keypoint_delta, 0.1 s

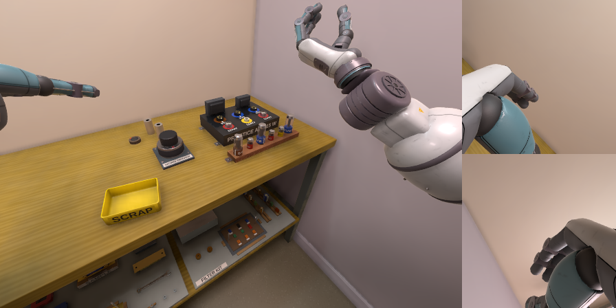R 231 14 554, 28 -68 68, -90 7 44, 33, tips 21 31 153, 34 85 155, 9 85 154. L -331 117 355, 17 34 92, 98 5 -20, 119, tips 21 13 152, 30 -130 154, 6 -130 154. Base. Head -14 38. Camera 415, 0 61 79, 100 0 0

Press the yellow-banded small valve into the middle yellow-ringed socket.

R490491499517533516525524513t500500501i500500500m500500501 L500500500500500500500500500 B500500500
